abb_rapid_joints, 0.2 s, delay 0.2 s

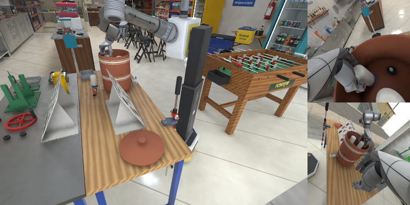R joints 81 32 -55 61 -69 84 119, 645 18 1189, 0 0 -100, -27 96 0, 36, tips 14 25 134, 25 77 136, 6 77 136, -11 43 71. L joints 107 99 -119 121 -112 41 -124, 514 383 1089, 0 -1 -100, -100 -2 0, 38, tips 13 -14 134, 16 -88 135, 7 -47 80, -11 -43 71. Torso joints 812. Base. Camera -479 1245 1481, 44 -72 -54, -84 -54 4
T_ROB_R: MoveAbsJ [80.8,32.0,-54.7,61.3,-69.3,84.0,118.9], vmax, fine, tool0;
T_ROB_R: g_MoveTo 35.7;
T_ROB_R: Set_thumb [14.3,24.8,134.2];
T_ROB_R: Set_index [25.3,76.9,135.5];
T_ROB_R: Set_middle [6.4,76.6,135.5];
T_ROB_R: Set_ring [-10.7,43.5,71.3];
T_ROB_L: MoveAbsJ [107.4,99.0,-119.2,121.4,-112.4,41.4,-123.9], vmax, fine, tool0;
T_ROB_L: g_MoveTo 37.6;
T_ROB_L: Set_thumb [12.6,-13.8,133.8];
T_ROB_L: Set_index [16.1,-88.2,135.5];
T_ROB_L: Set_middle [6.9,-46.9,79.8];
T_ROB_L: Set_ring [-10.6,-43.3,71.2];
Set_torso [811.8];
Set_base [0.0,0.0,0.0];

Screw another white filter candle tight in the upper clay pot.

T_ROB_R: MoveAbsJ [80.8,32.0,-54.7,61.2,-69.2,84.0,118.7], vmax, fine, tool0;
T_ROB_R: g_MoveTo 36.2;
T_ROB_R: Set_thumb [14.6,24.9,134.3];
T_ROB_R: Set_index [25.1,77.3,135.0];
T_ROB_R: Set_middle [6.5,76.5,135.6];
T_ROB_R: Set_ring [-10.6,43.5,71.4];
T_ROB_L: MoveAbsJ [107.7,89.1,-115.8,124.5,-119.3,66.5,-81.2], vmax, fine, tool0;
T_ROB_L: g_MoveTo 37.4;
T_ROB_L: Set_thumb [12.2,-13.7,133.8];
T_ROB_L: Set_index [16.2,-88.8,135.5];
T_ROB_L: Set_middle [6.9,-47.0,79.5];
T_ROB_L: Set_ring [-10.6,-43.2,71.6];
Set_base [0.2,0.0,0.0];
